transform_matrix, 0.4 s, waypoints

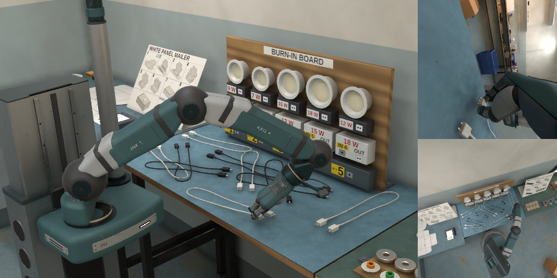R 352 345 29, -59 4 -81, -8 -100 0, 3, tips 15 33 124, 16 59 125, 6 44 69. Base. Camera 1233 -663 802, -67 64 -38, 70 71 -5
matrix: 0.806 -0.076 -0.587 0.352 -0.062 -0.997 0.043 0.345 -0.588 0.002 -0.809 0.029; gripper: 0.003; thumb: 0.015 0.033 0.124; index: 0.016 0.059 0.125; middle: 0.006 0.044 0.069
base: 0.000 0.000 0.000

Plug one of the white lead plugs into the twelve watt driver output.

matrix: 0.805 -0.085 -0.588 0.350 -0.070 -0.996 0.049 0.335 -0.590 0.002 -0.808 0.046; gripper: 0.000; thumb: 0.015 0.038 0.123; index: 0.016 0.054 0.124; middle: 0.006 0.044 0.066
base: 0.000 0.000 -0.001
